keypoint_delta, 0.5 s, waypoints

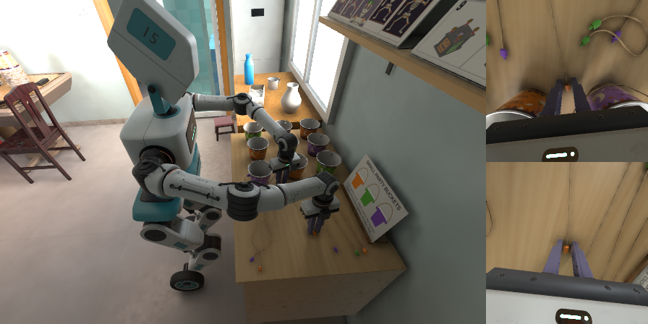R 253 783 462, 2 100 -5, 97 0 24, 22. L 156 784 713, -2 100 5, -94 0 -34, 22. Base. Camera 799, -2 67 75, 100 4 0

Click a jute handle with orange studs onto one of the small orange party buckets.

R500502500522501504479501494 L500503501520499506479499491 B500500500
